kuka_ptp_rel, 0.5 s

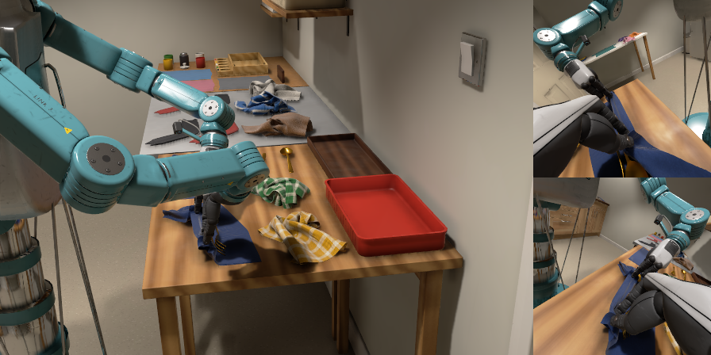R joints 46 26 -54 69 89 -78 -62, 416 -123 52, -28 0 -96, -4 100 1, 0, tips 15 37 125, 17 50 125, 6 45 63. L joints 57 20 -78 68 97 -61 -49, 412 27 52, -29 1 -96, -3 100 1, 0, tips 16 -40 125, 17 -54 126, 6 -45 62. Torso joints 387. Base. Camera 347 -1220 603, 17 92 -37, 98 -19 -3

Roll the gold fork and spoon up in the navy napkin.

R: PTP_REL {A1 -4.91, A2 6.89, A3 -1.48, A4 15.41, A5 -4.48, A6 8.19, A7 4.50}
L: PTP_REL {A1 -1.67, A2 6.12, A3 -2.72, A4 14.70, A5 -9.62, A6 7.68, A7 8.42}
